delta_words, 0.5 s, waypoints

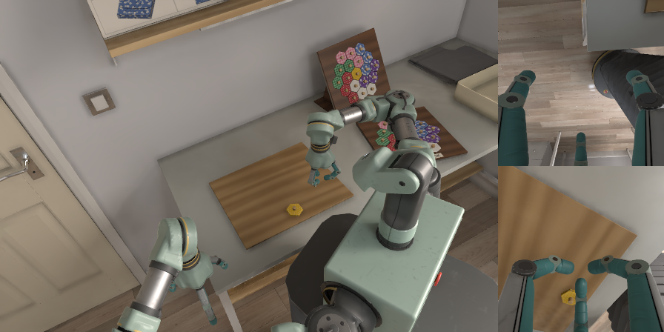R 124 918 836, 0 100 0, 37 0 -93, 23, tips 0 -20 132, 17 10 132, -17 10 132. L -229 822 410, 0 100 0, 62 0 79, 142, tips 0 82 147, 71 -41 147, -71 -41 147. Base. Camera 1781, -10 70 71, 99 14 0

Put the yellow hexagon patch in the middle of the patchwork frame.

R left 99 down 2 near 86 ccw 3 open 1t500500500i500500500m500500500 L left 1 near 1 B500500500
